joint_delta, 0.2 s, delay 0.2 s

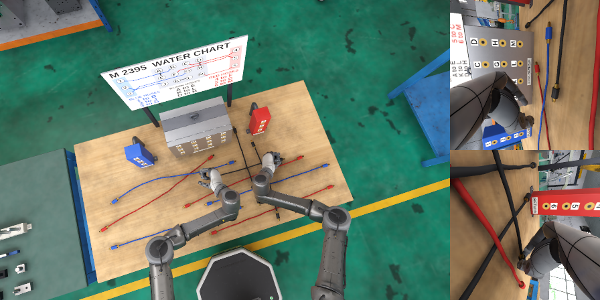R joints 48 49 -74 92 8 -90 51, 691 -401 23, -4 -77 -64, 100 -5 0, 0, tips 17 40 134, 17 65 136, 7 47 74, -11 44 66. L joints 69 14 -85 82 15 -97 49, 711 0 82, 27 71 -65, -93 36 0, 14, tips 15 -30 134, 17 -71 135, 7 -47 80, -11 -43 71. Torso joints 731. Base. Camera 509 -47 1350, 23 -8 -97, -30 -95 1

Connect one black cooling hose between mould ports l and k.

R513506503519513481493500t502520493i505473490m500500495r500502495 L499500499500499500501501t500500500i500499500m500500500r501499500 T501 B500500500
